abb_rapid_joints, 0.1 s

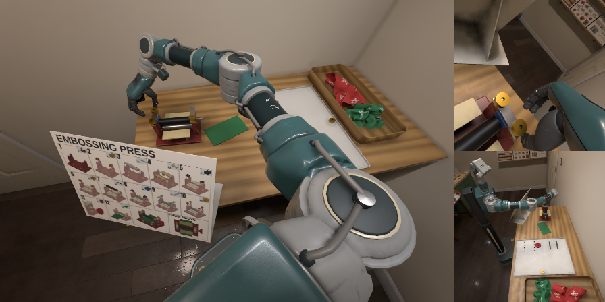R joints 83 23 -86 44 119 -72 -72, 682 -83 918, 1 0 -100, 7 100 0, 38, tips 7 20 123, 24 73 126, 6 73 125, -10 41 66, -22 39 59. Torso joints 679. Base. Head -36 58. Camera 112 -44 1386, 43 -31 -85, -59 -81 0
MoveAbsJ [82.8,23.1,-86.1,43.8,119.3,-71.7,-72.3], vmax, fine, tool0;
g_MoveTo 38.3;
Set_thumb [7.0,19.7,123.4];
Set_index [23.6,72.7,125.8];
Set_middle [5.9,73.4,125.2];
Set_ring [-9.8,40.6,66.0];
Set_little [-21.6,39.1,59.4];
Set_torso [679.2];
Set_base [0.0,0.0,0.0];
Set_head [-36.4,57.8];

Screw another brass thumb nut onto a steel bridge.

MoveAbsJ [82.6,25.5,-86.0,47.4,118.9,-71.2,-71.0], vmax, fine, tool0;
g_MoveTo 44.0;
Set_thumb [14.9,13.7,124.4];
Set_middle [5.9,73.5,125.2];
Set_ring [-9.8,40.7,65.4];
Set_little [-21.4,39.9,59.5];
Set_base [0.0,-0.1,0.0];
